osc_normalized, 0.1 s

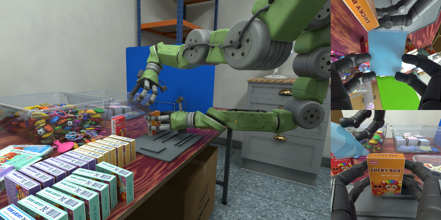R 556 -34 61, 99 5 -14, 5 -100 1, 59, tips 18 -37 147, 18 38 147, -18 37 147, -18 -38 147. L 575 50 133, -2 61 -80, -89 35 29, 50, tips 18 33 132, 18 -32 131, -18 -25 129, -18 25 129. Base. Camera 98 622 269, 52 -83 -20, -85 -53 1

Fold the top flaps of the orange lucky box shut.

[0.000, 0.000, 0.000, 0.000, 0.000, 0.000, 0.30, 0.000, 0.000, 0.000, 0.000, 0.000, 0.000, 0.000, 0.000, 0.000, 0.000, 0.000, 0.000, 0.002, 0.002, -0.004, 0.000, 0.000, 0.000, 0.45, 0.000, 0.000, 0.000, 0.000, 0.000, 0.000, 0.000, 0.000, 0.000, 0.000, 0.000, 0.000, 0.000, 0.000, 0.000]
